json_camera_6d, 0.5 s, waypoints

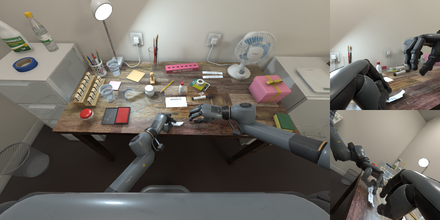R 146 48 657, -52 38 76, -82 -48 -32, 14, tips 17 31 124, 25 62 125, 6 62 125, -13 41 66. L 44 62 697, 68 8 73, -9 100 -3, 0, tips 24 -44 81, 23 -47 124, 6 -44 75, -13 -40 67. Base. Head 0 55. Camera 632, 0 -57 -82
{"right": {"position": [0.146, 0.048, 0.657], "rotation": [-0.242, 0.793, -0.559, -0.818, -0.477, -0.322], "gripper": 0.014, "thumb": [0.017, 0.031, 0.124], "index": [0.025, 0.062, 0.125], "middle": [0.006, 0.062, 0.125], "ring": [-0.013, 0.041, 0.066]}, "left": {"position": [0.044, 0.062, 0.697], "rotation": [0.729, 0.043, -0.683, -0.087, 0.996, -0.031], "gripper": 0.000, "thumb": [0.024, -0.044, 0.081], "index": [0.023, -0.047, 0.124], "middle": [0.006, -0.044, 0.075], "ring": [-0.013, -0.040, 0.067]}, "base": [0.000, 0.000, 0.000], "head": [-0.001, 0.958]}

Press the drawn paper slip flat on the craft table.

{"right": {"position": [0.145, 0.048, 0.657], "rotation": [-0.243, 0.793, -0.559, -0.818, -0.477, -0.322], "gripper": 0.014, "thumb": [0.017, 0.031, 0.124], "index": [0.024, 0.062, 0.125], "middle": [0.006, 0.061, 0.125], "ring": [-0.013, 0.041, 0.067]}, "left": {"position": [0.032, 0.072, 0.709], "rotation": [0.728, 0.043, -0.684, -0.087, 0.996, -0.031], "gripper": 0.000, "thumb": [0.024, -0.044, 0.080], "index": [0.023, -0.047, 0.124], "middle": [0.006, -0.044, 0.075], "ring": [-0.013, -0.040, 0.067]}, "base": [0.000, 0.000, 0.000], "head": [-0.001, 0.958]}
